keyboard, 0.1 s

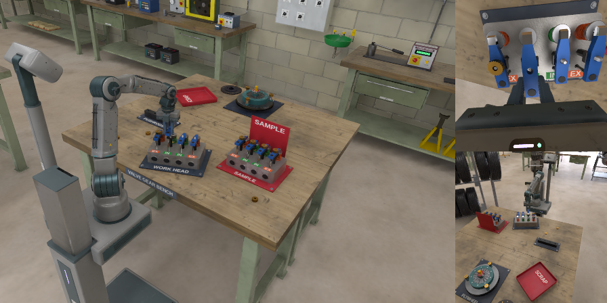R -248 898 1525, 0 100 -1, 99 0 -15, 24. Base. Camera 2050, 3 55 83, 100 -6 0

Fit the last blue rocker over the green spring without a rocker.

> a1 f3 x10
